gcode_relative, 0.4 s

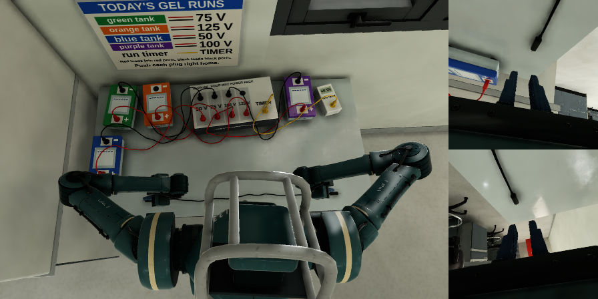R 250 -349 109, 0 -67 -74, 100 -2 1, 21. L 245 339 94, -1 68 -73, -100 -6 -5, 21. Base. Camera 60 59 1193, 30 -1 -95, -3 -100 0

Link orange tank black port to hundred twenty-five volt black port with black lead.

T1 G91 G1 X-11.2 Y-23.6 Z-27.9 A-1.8 B1.2 C1.2 S20.9
T2 G91 G1 X-8.1 Y-7.5 Z-15.4 A1.6 B1.9 C-1.6 S20.8
